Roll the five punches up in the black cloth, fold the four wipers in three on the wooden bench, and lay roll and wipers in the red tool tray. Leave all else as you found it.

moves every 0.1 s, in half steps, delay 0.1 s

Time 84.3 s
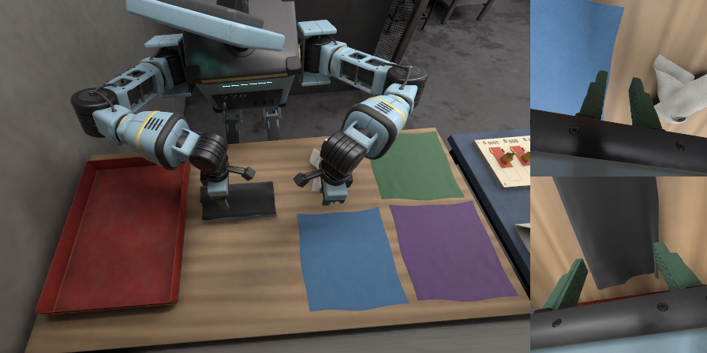C560 R463669333499600503507503400080e393612360 L537664324500600502500498600027e585618380

R522498524496500500500 L534492507497502499500
R510500511 L518496504
R503500503 L507500502
hold
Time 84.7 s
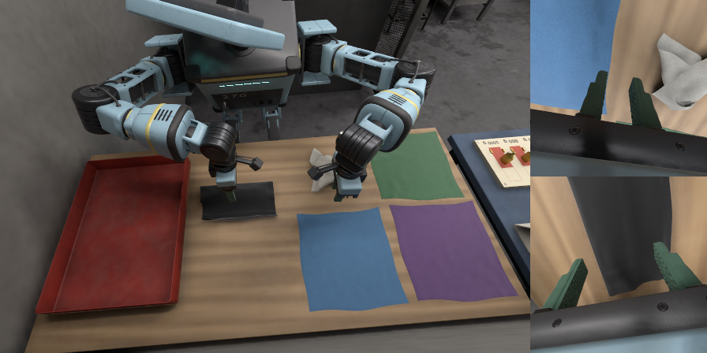C560 R467669337500600501507501400080e395610361 L543663326500600500501500600027e591618385

hold
R504510505
R508520510
R512530515
R514534516
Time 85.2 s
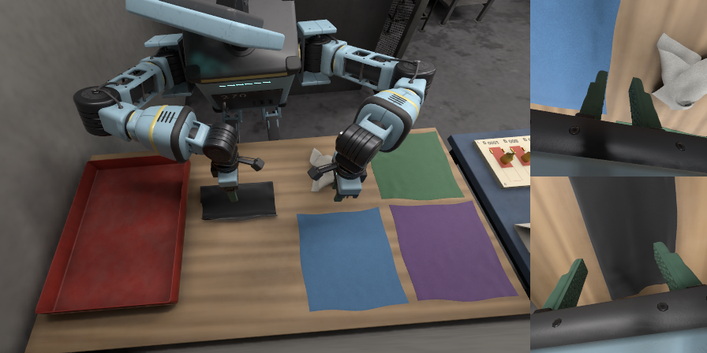C560 R468672338500600501507501400080e395610360 L543663326500600500501500600027e591618385

R514540516
R510542511
R505544507
R501544502
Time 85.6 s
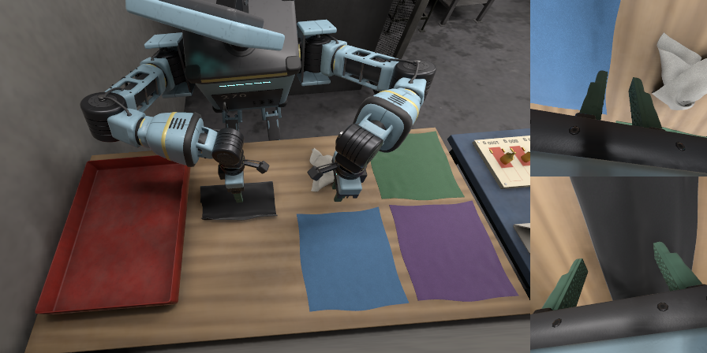C560 R471681341500600501507501400080e397614358 L543663326500600500501500600027e591618385

R500534500
R500522500
R500510500
hold
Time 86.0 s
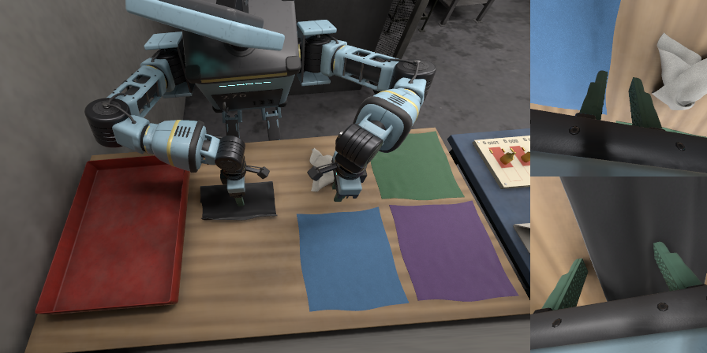C560 R471687341500600501507501400080e398618357 L543663326500600500501500600027e591618385

hold
R500500500500500500493
hold
R500500500500500500493
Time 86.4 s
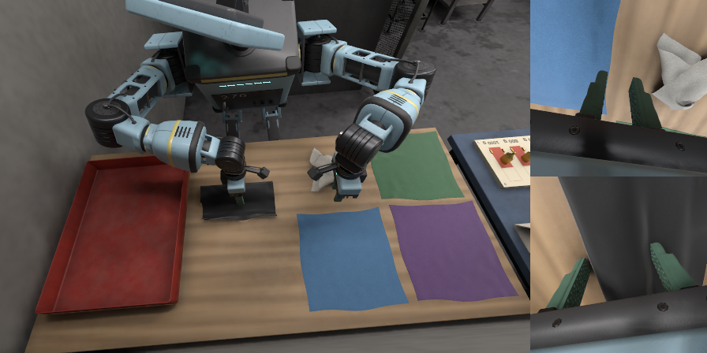C560 R471687341500600501507501400073e398618357 L543663326500600500501500600027e591618385

hold
R500500500500500500493
hold
R500500500500500500493
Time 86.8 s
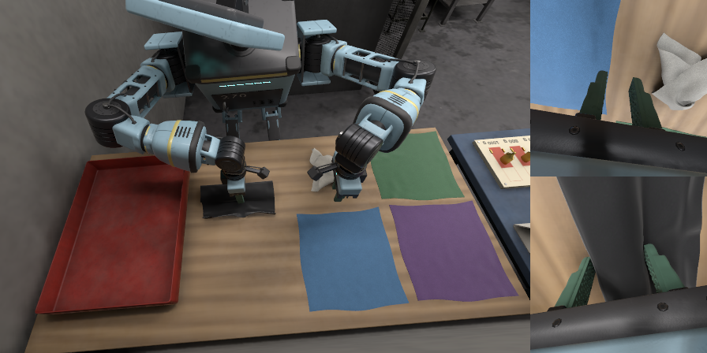C560 R471687341500600501507501400059e398618357 L543663326500600500501500600027e591618385

hold
R500500500500500500493
hold
hold
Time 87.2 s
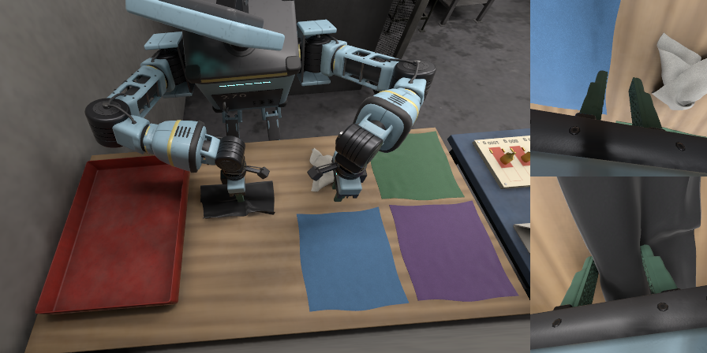C560 R471687341500600500507501400050e398618357 L543663326500600500501500600027e591618385

hold
R501500502502500499493
R501500502502500499504e501492502
R500502500500500500500e501492502
hold
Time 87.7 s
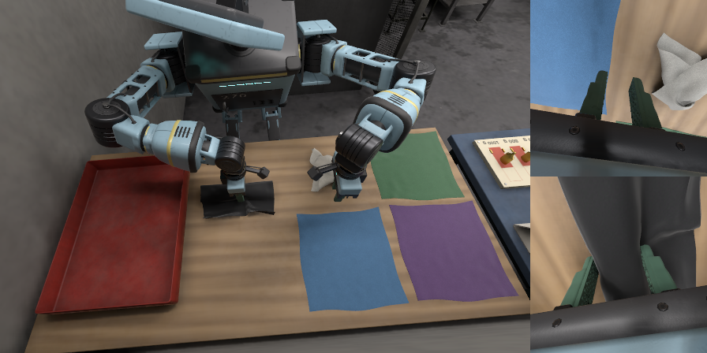C560 R471687341500600501507501400050e398617357 L543663326500600500501500600027e591618385

hold
hold
R500498500
R500494500
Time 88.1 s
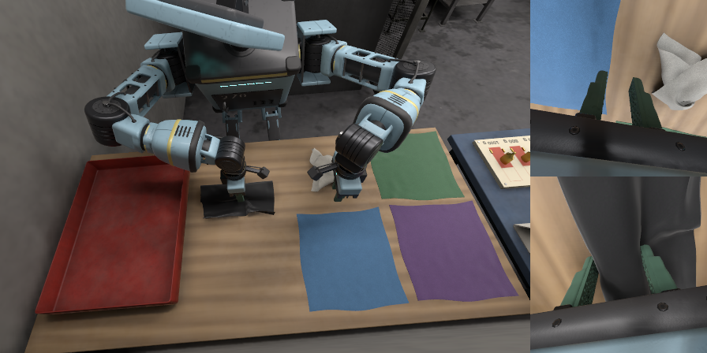C560 R471687341500600501507501400050e398617358 L543663326500600500501500600027e591618385

R500490500
R500488500
R500490500500500500504
R500492500500500500504
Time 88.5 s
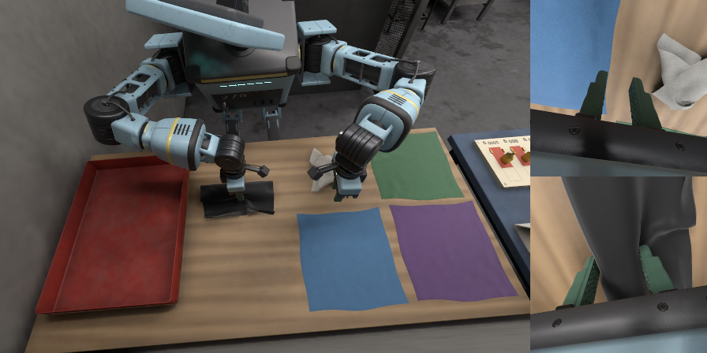C560 R471685342500600501507501400047e398616358 L543663326500600500501500600027e591618385

R500492500500500500504
R500494500500500500504
R500496500500500500504
R500498500500500500504
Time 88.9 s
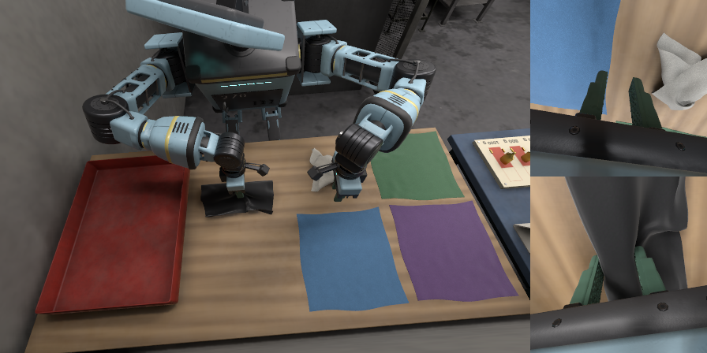C560 R471684342500600501507501400036e398616358 L543663326500600500501500600027e591618385

R500500500500500500504
R500500500500500500504
R500500500500500500504
R500502500500500500504
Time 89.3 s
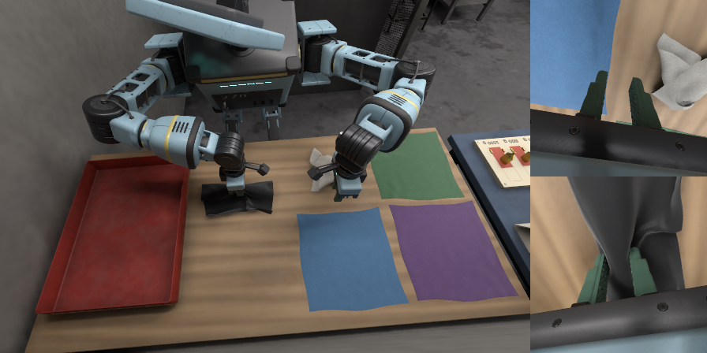C560 R471683342500600501507501400025e398615358 L543663326500600500501500600027e591618385

R500504500500500500504
R499504503500500500504
R499504503
R499506503503500501504
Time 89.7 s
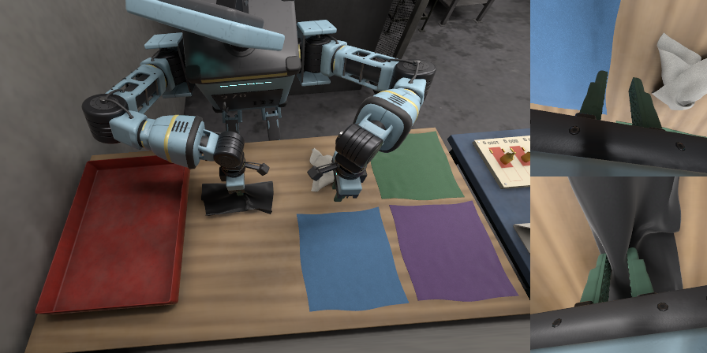C560 R471683341500600500507500400021e397615358 L543663326500600500501500600027e591618385

hold
hold
R500498504500500500500
R500488504
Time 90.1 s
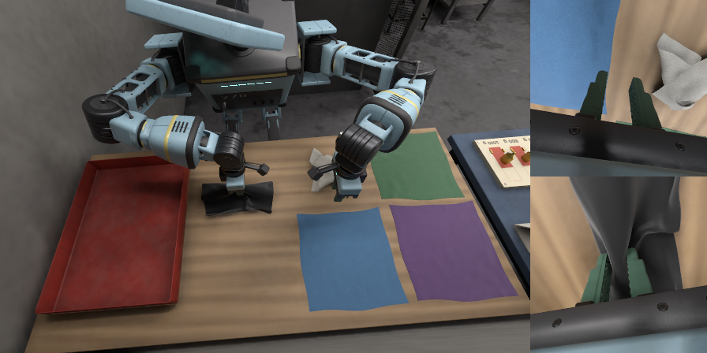C560 R471683341500600501507501400020e398615358 L543663326500600500501500600027e591618385

R500476504500500500504
R500468504500500500504
R500464504500500500504
R500464504501500502504
